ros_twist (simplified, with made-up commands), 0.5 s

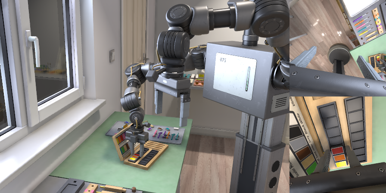R 400 -344 41, 0 0 -100, -52 85 0, 41. L 598 177 457, 0 0 -100, 0 -100 0, 110. Base. Camera 1089 809 756, -51 -81 -29, -85 53 2

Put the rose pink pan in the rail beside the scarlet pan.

right_twist: {linear: {x: -0.122, y: -0.067, z: 0.052}, angular: {x: 0.00, y: 0.00, z: 0.17}}
right_gripper: {position: 0.041}
left_twist: {linear: {x: 0.000, y: 0.000, z: 0.000}, angular: {x: 0.00, y: 0.00, z: 0.00}}
left_gripper: {position: 0.110}
cmd_vel: {linear: {x: 0.000, y: 0.000}, angular: {z: 0.000}}
